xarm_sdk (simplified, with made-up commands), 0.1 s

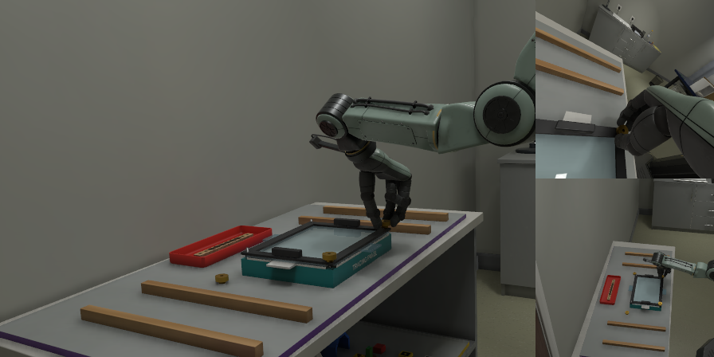R 499 -400 80, 0 0 -100, -73 -68 0, 15, tips 20 40 149, 31 73 150, 9 74 149, -14 52 67. Base. Camera 451 879 370, 22 -96 -15, -97 -22 -6
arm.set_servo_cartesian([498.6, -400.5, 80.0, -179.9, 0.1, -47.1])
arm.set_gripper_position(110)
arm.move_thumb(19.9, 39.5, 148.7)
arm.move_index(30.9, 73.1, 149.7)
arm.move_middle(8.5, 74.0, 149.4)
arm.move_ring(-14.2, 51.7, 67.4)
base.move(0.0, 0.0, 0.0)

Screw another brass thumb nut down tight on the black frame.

arm.set_servo_cartesian([499.9, -401.2, 80.4, -179.9, 0.1, -46.2])
arm.set_gripper_position(10)
arm.move_thumb(20.4, 40.5, 148.2)
arm.move_index(31.0, 72.6, 149.2)
arm.move_middle(8.4, 73.5, 148.8)
arm.move_ring(-13.8, 51.3, 67.4)
base.move(-0.1, -0.3, 0.0)
